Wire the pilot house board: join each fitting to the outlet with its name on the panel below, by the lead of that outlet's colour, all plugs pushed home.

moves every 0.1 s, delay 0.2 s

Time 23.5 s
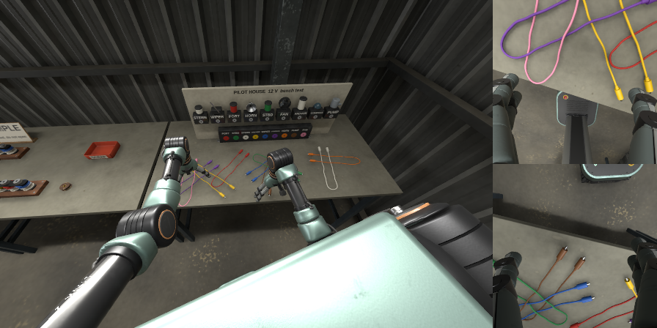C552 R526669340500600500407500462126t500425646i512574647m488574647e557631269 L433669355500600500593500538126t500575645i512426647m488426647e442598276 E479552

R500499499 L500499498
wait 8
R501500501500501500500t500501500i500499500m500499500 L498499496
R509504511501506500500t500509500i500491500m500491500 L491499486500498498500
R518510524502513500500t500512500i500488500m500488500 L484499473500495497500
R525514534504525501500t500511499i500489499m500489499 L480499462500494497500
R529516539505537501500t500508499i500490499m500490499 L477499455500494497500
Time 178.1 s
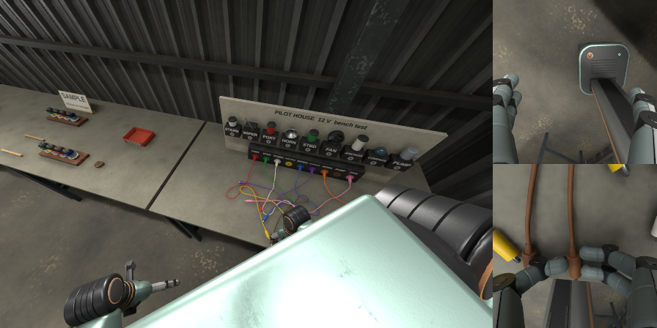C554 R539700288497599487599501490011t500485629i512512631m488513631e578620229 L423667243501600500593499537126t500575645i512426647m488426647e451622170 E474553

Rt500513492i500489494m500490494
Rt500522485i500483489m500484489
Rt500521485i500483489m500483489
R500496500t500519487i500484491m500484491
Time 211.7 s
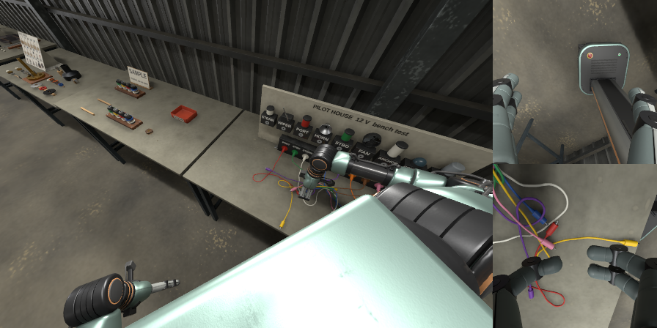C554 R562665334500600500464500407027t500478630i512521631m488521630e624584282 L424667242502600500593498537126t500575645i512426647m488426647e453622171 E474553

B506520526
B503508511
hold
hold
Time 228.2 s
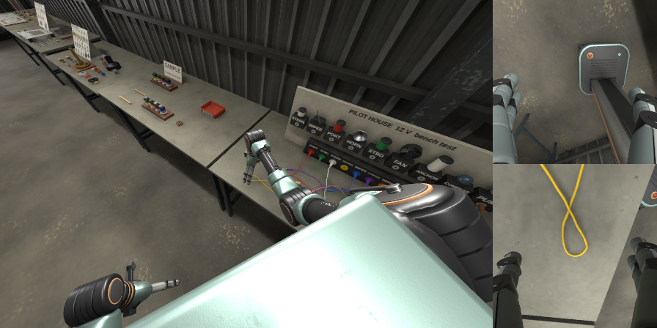C554 R505679370500600500458500409126t500425646i512574647m488573647e539622298 L423667242501600500593499537126t500575645i512426647m488426647e451622169 E474553

R500498485500520501500t500511499i500490499m500489499
R500498487501531501500t500508499i500491499m500490499
R501499490501538501500t500506500i500490500m500489500
R501499492501541501500t500506500i500489500m500488500
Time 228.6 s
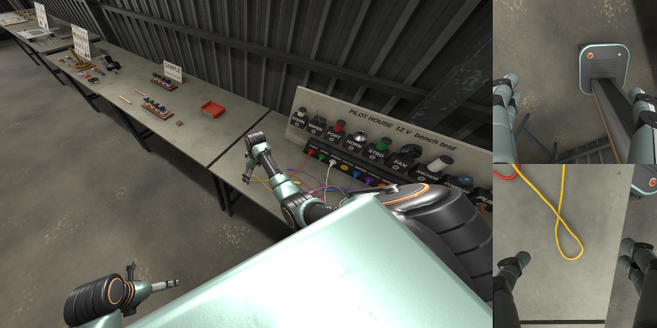C554 R505679366499600500440500420107t500437646i512561647m488561647e540623294 L423667242501600500593499537126t500575645i512426647m488426647e451622169 E474553

R500499493501542500500t500506500i500489500m500487500
R500499493501541500500t500507500i500489498m500488495
R500499492501542500500t500508500i500489493m500488489
R501499493501541500500t500508500i500488487m500487485
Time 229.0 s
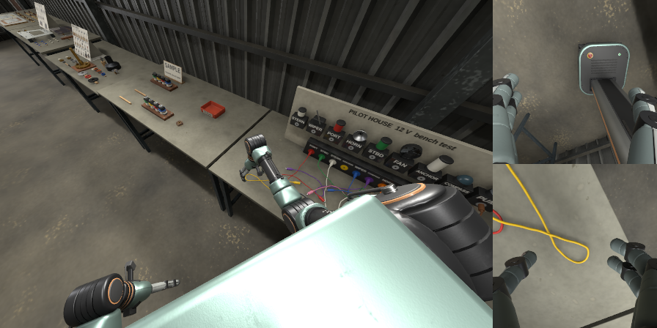C554 R506679363500600502405500469085t500445646i512548647m488546646e540625290 L423667242501600500593499537126t500575645i512426647m488426647e451622169 E474553

R501499493501542500500t500509496i500488486m500489489
R500499493501542500500t500509493i500489491m500490495
R500499494501542500500t500509490i500490496m500490499
R500499494501542499500t500512487i500491499m500494500
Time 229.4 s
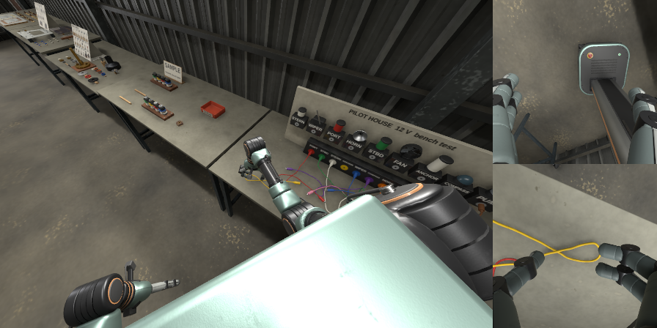C554 R506679360501600504404500529058t500456644i512532633m488530631e540627287 L423667242501600500593499537126t500575645i512426647m488426647e451622169 E474553

R500499494501541499500t500511490i500494499m500496499
R500499494501541499500t500508495
R501499494501542499500t500506499m500499500
R501499494500542499500t500505500i500499500
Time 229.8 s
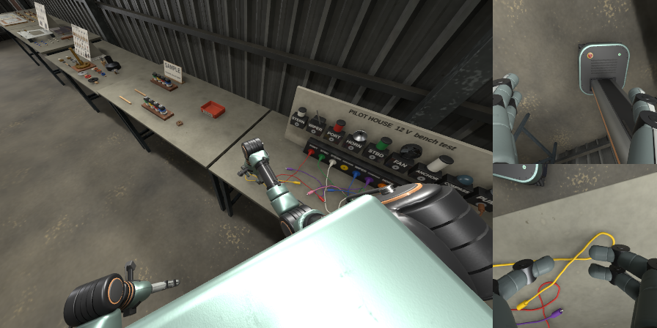C554 R506679358505600503438500579035t500470630i512522631m488522631e538627285 L423667242501600500593499537126t500575645i512426647m488426647e451622169 E474553

R500499494500542499500t500504500i500500501
R500498495500542498500t500506498i500498499m500498499
R500499494500542498500t500502500i500499500m500499500
R501499495500541499500t500503499i500497499m500497499
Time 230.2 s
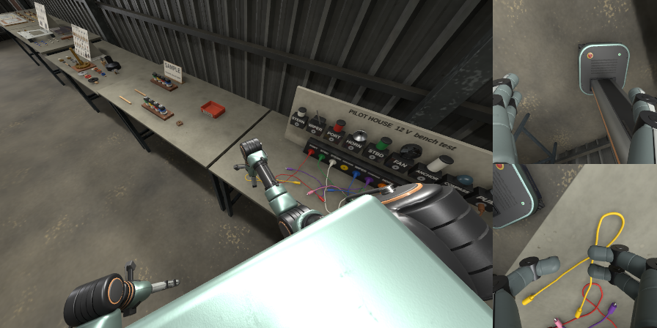C554 R506679356508600500496500600029t500476629i512522631m488521631e537627285 L423667242501600500593499537126t500575645i512426647m488426647e451622169 E474553

R501498495500541499500t500500501i500500501m500500501
R501498495499541499500m500501500
R501499494499542499500
R501499494499541499500i500501500
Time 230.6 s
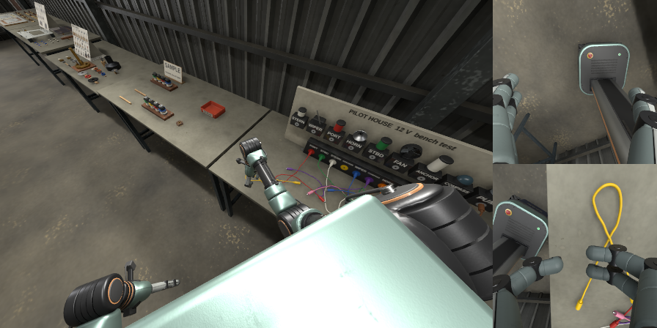C554 R506678354508599494554500584024t500479629i512520631m488520631e537626286 L423667242501600500593499537126t500575645i512426647m488426647e451622169 E474553

R501499493499542499500
R501499493499541499500
R501499493499541499500
R501499493499542500500
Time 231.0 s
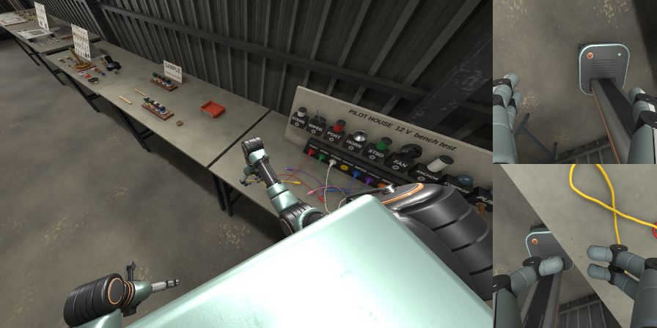C554 R506678351504599489592500538026t500478630i512521631m488521630e538626287 L423667242501600500593499537126t500575645i512426647m488426647e451622169 E474553

R502499492499541500500
R502499491498539500500
R501498492499534501500
R501499493499527501500
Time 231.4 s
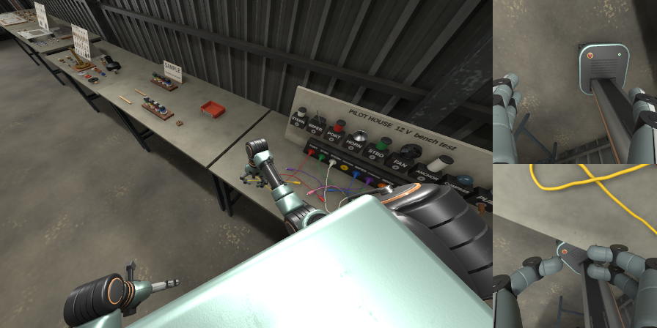C554 R506678348497599487598500479026t500478630i512521631m488521630e542627285 L423667242501600500593499537126t500575645i512426647m488426647e451622169 E474553

R501499495499517500500
R500499498500507500500
R500499499500502500500
hold
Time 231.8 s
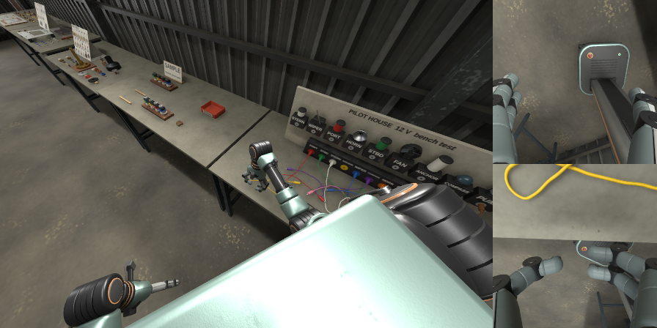C554 R506678346492599487585500448026t500478630i512521631m488521630e546628283 L423667242501600500593499537126t500575645i512426647m488426647e451622169 E474553

hold
B501499497
B503497486
B506493471
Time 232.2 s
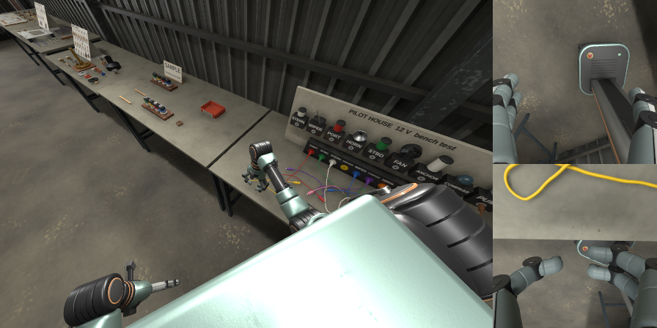C554 R506678346492599487585500447026t500478630i512521631m488521630e546629283 L423667242501600500593499537126t500575645i512426647m488426647e451622169 E474553

B509489456
B511485445
R502501502 B512483436
B514481429
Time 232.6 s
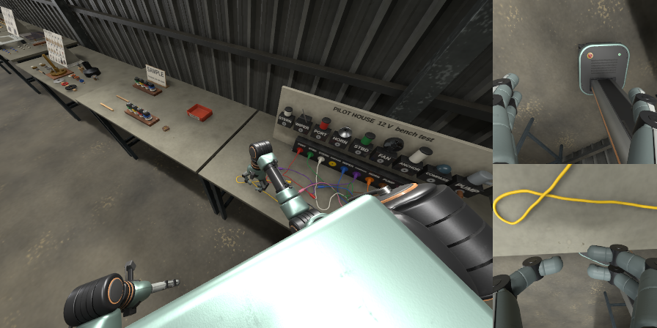C554 R507678346492599487585500447026t500478630i512521631m488521630e545629284 L423667243502600501593498537126t500575645i512426647m488426647e453622168 E474553

B514481428
B514481427
B512484435
B511485441
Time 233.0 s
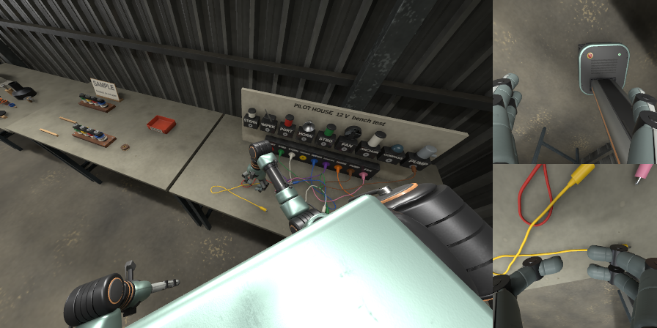C554 R506678346492599487585500447026t500478630i512521631m488521630e544628282 L423667242501600500593499537126t500575645i512426647m488426647e452622167 E474553

B509488454
B506492467
B503496482
hold
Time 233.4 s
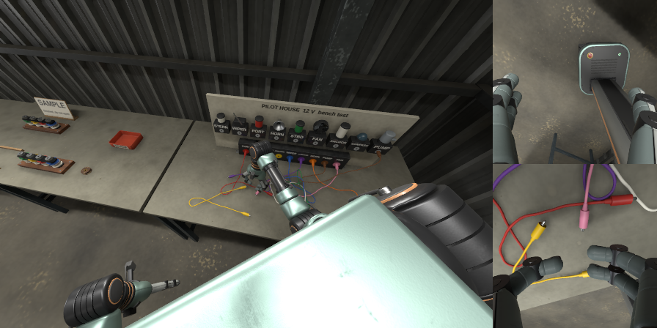C554 R506678346492599487585500447026t500478630i512521631m488521630e545629282 L423667242501600500593499537126t500575645i512426647m488426647e451622167 E474553

hold
hold
hold
hold
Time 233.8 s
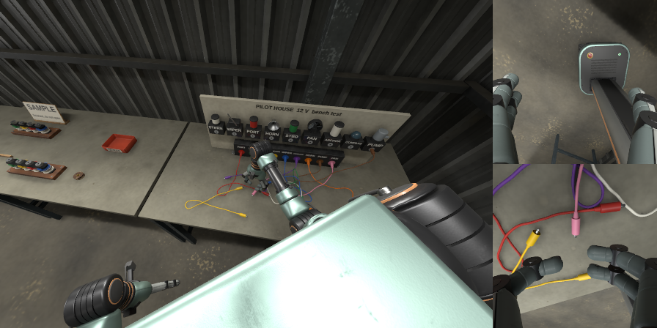C554 R506678346492599487585500447026t500478630i512521631m488521630e546629283 L423667242501600500593499537126t500575645i512426647m488426647e452622169 E474553

hold
hold
hold
hold
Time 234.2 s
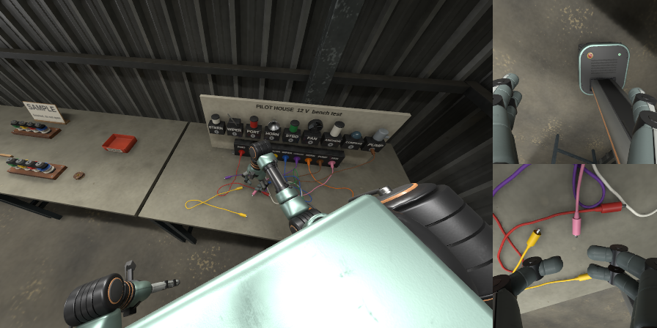C554 R506678346492599487585500447026t500478630i512521631m488521630e546628283 L423667242501600500593499537126t500575645i512426647m488426647e451622169 E474553

R502511500501501499500
R505524502503502498500
R506534503504504498500
R506538503504505498500
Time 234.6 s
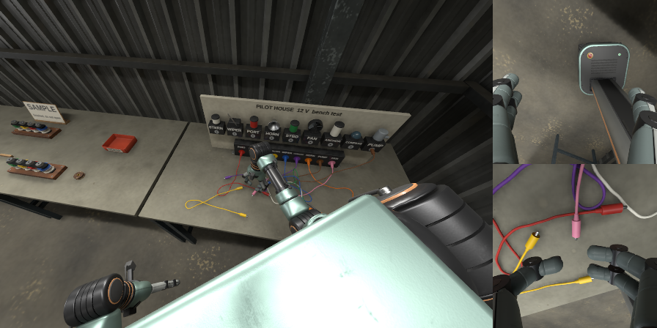C554 R507681346493599488584499446026t500478630i512521631m488521630e546629283 L423667242501600500593499537126t500575645i512426647m488426647e451622169 E474553

R505534502503503498500
R502526500
R500516499
R500508499
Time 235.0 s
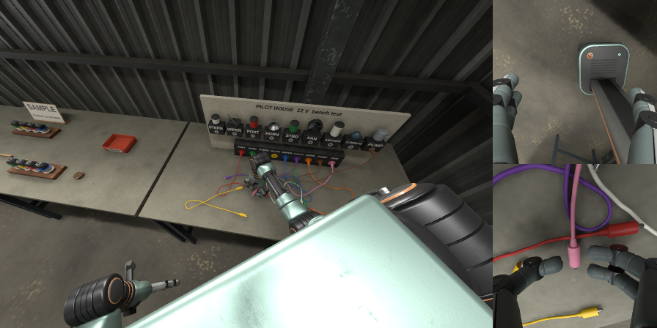C554 R509696348495600492582499442026t500478630i512521631m488521630e546629281 L423667242501600500593499537126t500575645i512426647m488426647e451622169 E474553

hold
hold
Rt500504500i500496500m500496500
Rt500505500i500495500m500495500
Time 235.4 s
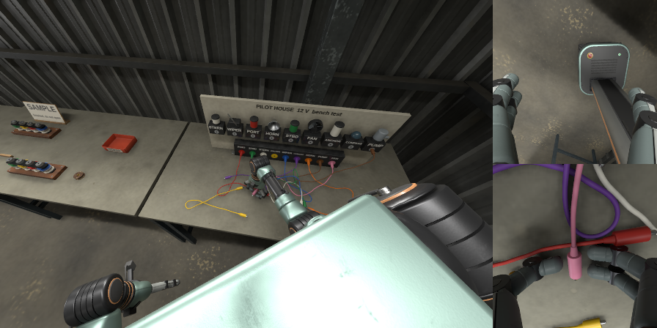C554 R509700348495600493582500442026t500478630i512521631m488521630e545629281 L423667242501600500593499537126t500575645i512426647m488426647e451622169 E474553

Ri500495500m500495500
Rt500503500i500495500m500495500
Rt500502500i500495500m500495500
Rt500503500i500495500m500495500
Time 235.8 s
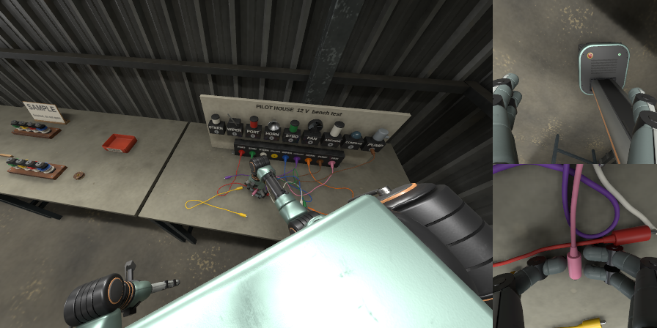C554 R509700348495600493582500442016t500483630i512516631m488516630e545629281 L423667242501600500593499537126t500575645i512426647m488426647e451622169 E474553

Rt500499500i500495500m500495500
Rt500504497i500496498m500497498
Rt500514490i500489492m500490493
Rt500522483i500483487m500484488
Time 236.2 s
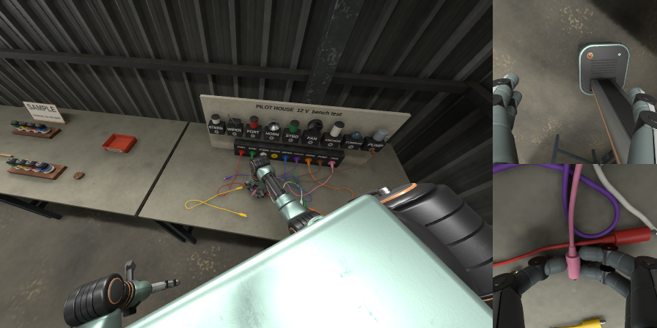C554 R509700348495600493582500442012t500483630i512512632m488512631e545629281 L423667242501600500593499537126t500575645i512426647m488426647e451622169 E474553

Rt500523483i500482487m500482488
R501495499t500523484i500480487m500481488
R501491499t500522485
R501485499
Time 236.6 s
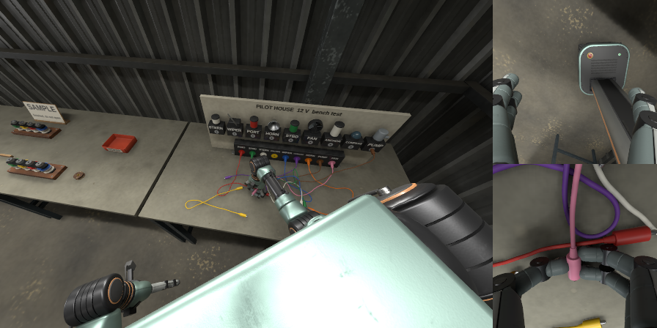C554 R509700348495600493582500442008t500487627i512511630m488511629e545629281 L423667242501600500593499537126t500575645i512426647m488426647e451622169 E474553

R500480499
R500474499
R500471499
R501474499
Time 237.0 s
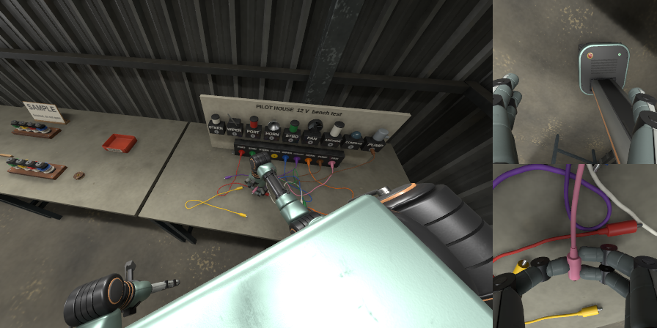C554 R509693348495600493582500442008t500487627i512512630m488511629e546629281 L423667242501600500593499537126t500575645i512426647m488426647e451622169 E474553

R501478499
R501486499
hold
hold
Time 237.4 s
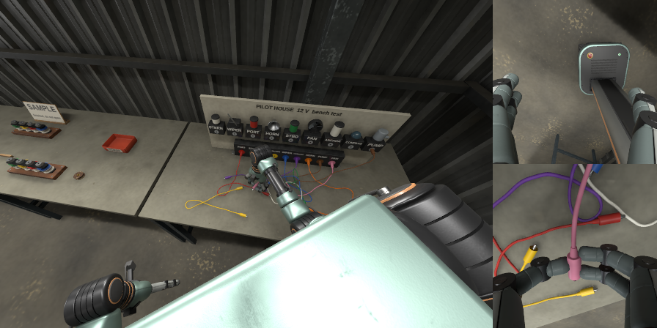C554 R509683348495600493582500442008t500487627i512512630m488511629e547629281 L423667242501600500593499537126t500575645i512426647m488426647e451622169 E474553

hold
R509488504500493500500
R520477508500483500500
R529475512500472501500
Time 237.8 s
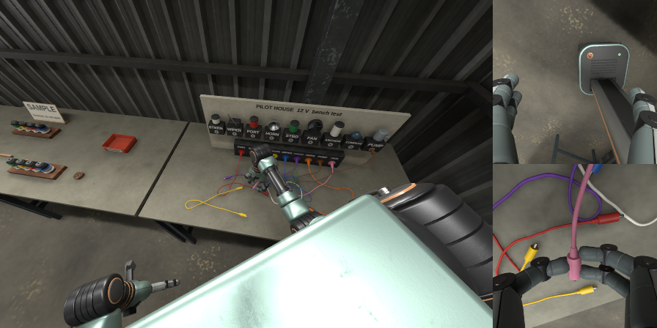C554 R509682348495600493582500443008t500487627i512512630m488511629e547629281 L423667242501600500593499537126t500575645i512426647m488426647e451622169 E474553

R533478514499463501500
R533481515499458500500
R531483514499457500500
R528485511499457500500
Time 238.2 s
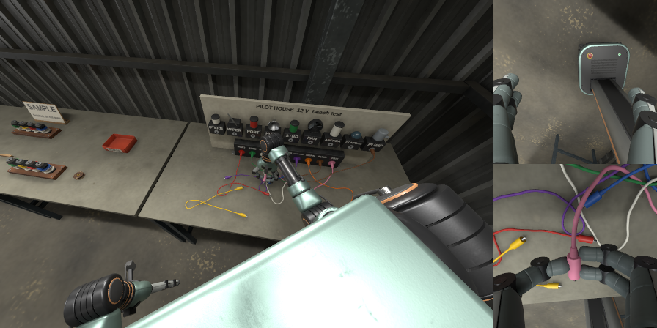C554 R521672354498600491599500485008t500487627i512512630m488511629e556627288 L423667242501600500593499537126t500575645i512426647m488426647e451622169 E474553

R527485511500456500500
R526485510501456499500t500521486i500479486m500480487
R525486509501457499500
R524487509501457499500
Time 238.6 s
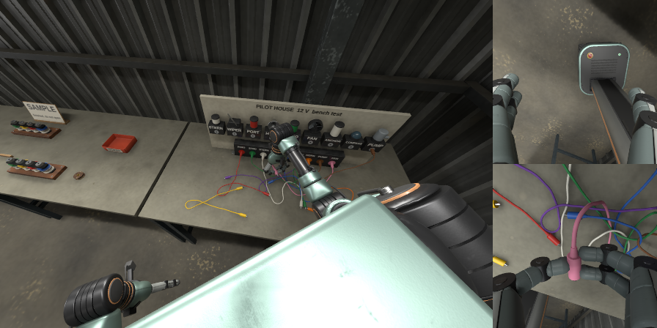C554 R534666360505599491588500547008t500487627i512512630m488511629e564623294 L423667242501600500593499537126t500575645i512426647m488426647e451622169 E474553

R524487510500456498500
R524487510499456498500
R523487510498456497500t500523483i500480487m500480488
R523487509498457497500
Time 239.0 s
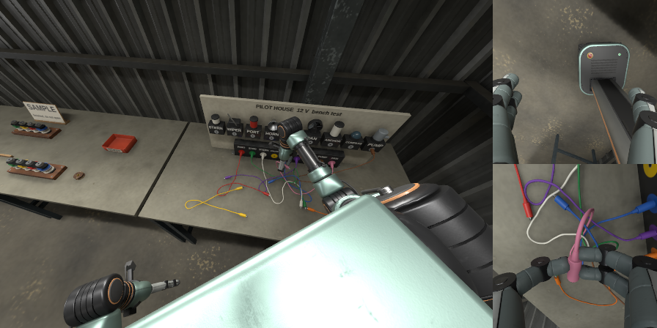C554 R544660364511599497542498591006t500487628i512510630m488511629e571620296 L423667242501600500593499537126t500575645i512426647m488426647e451622169 E474553

R524486509499457498500
R525486509500457499500
R526486509501456499500
R527486509501456499500
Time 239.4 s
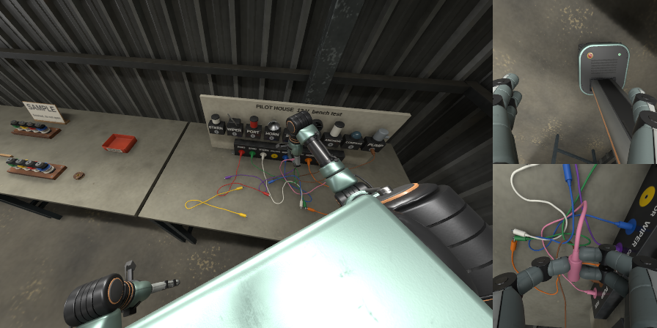C554 R554655369515599503480500598006t500488628i512510630m488511630e580615298 L423667242501600500593499537126t500575645i512426647m488426647e451622169 E474553

R528486510501457499500t500523482i500479486m500478486
R530484512501457499500
R531486513501458499500
R528499515501459499500
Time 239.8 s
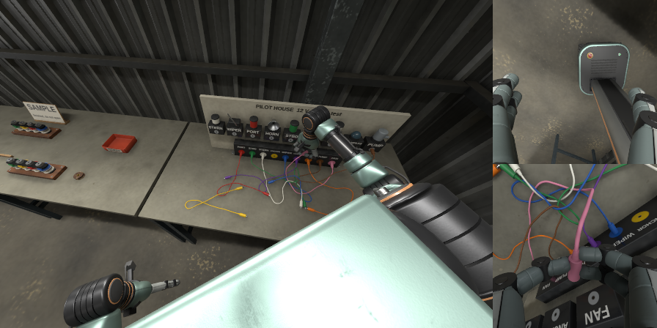C554 R566650375511599513425500566006t500488628i512510630m488511630e596604298 L423667242501600500593499537126t500575645i512426647m488426647e451622169 E474553

R521515515501465500500
R512523516501477500500
R505521516501489500500
R500512510
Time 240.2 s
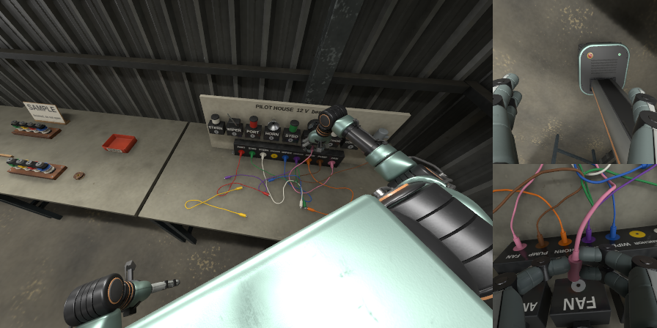C554 R576652382503598518402500517006t500488628i512510630m488511630e607593298 L423667242501600500593499537126t500575645i512426647m488426647e451622169 E474553

R499503503
hold
hold
hold
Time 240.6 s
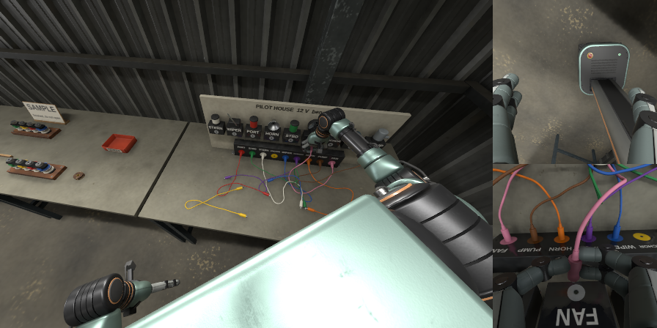C554 R577657385502598518401500512006t500488628i512510630m488511630e602598299 L423667242501600500593499537126t500575645i512426647m488426647e451622169 E474553

hold
hold
hold
R499498498
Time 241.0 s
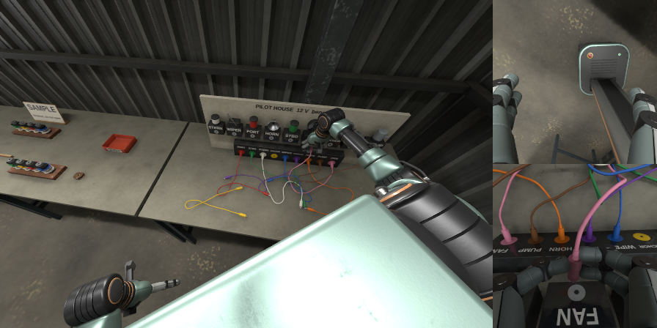C554 R577657386502598519401499512006t500488628i512510630m488511630e602598299 L423667242501600500593499537126t500575645i512426647m488426647e451622169 E474553

hold
hold
hold
R500498500500496499500
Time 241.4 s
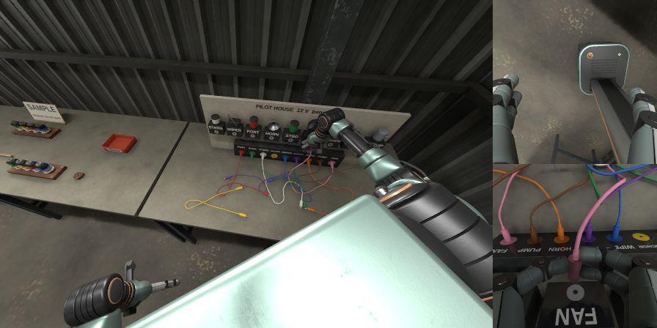C554 R577657385502598519401500512006t500488628i512510630m488511630e602598299 L423667242501600500593499537126t500575645i512426647m488426647e451622169 E474553

R500498502500493499500
R500498504500493500500
R501498504501494500500
R502498505501496500500
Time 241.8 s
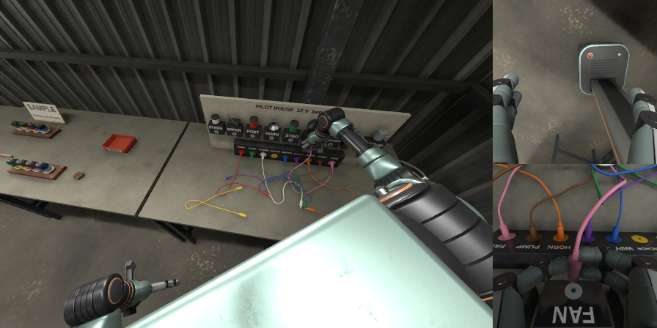C554 R577657386501598519400500506006t500488628i512510630m488511630e602598300 L423667242501600500593499537126t500575645i512426647m488426647e451622169 E474553

R502498507
R501498507
R500499507
R500499507
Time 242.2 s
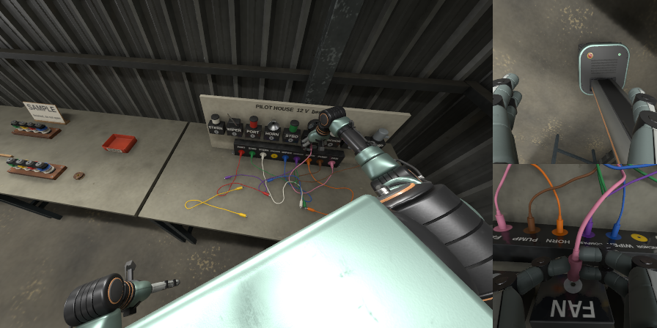C554 R578656390500598519400500501006t500488628i512510630m488511630e600599301 L423667242501600500593499537126t500575645i512426647m488426647e451622169 E474553

R501498507
R501497507
R501497509
R501498511
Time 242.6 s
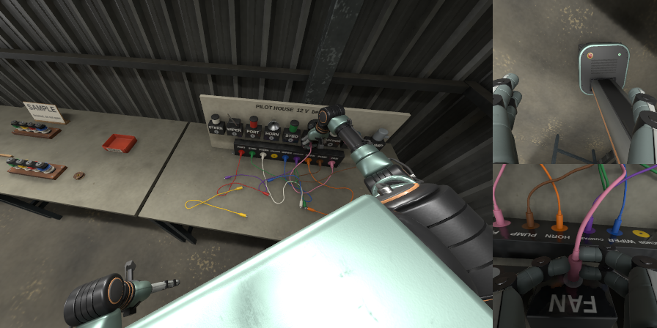C554 R578656393500598519400500501006t500488628i512510630m488511630e597600304 L423667243501600500593499537126t500575645i512426647m488426647e451622170 E474553

R501498510
R501497509
R501497508
R501498505
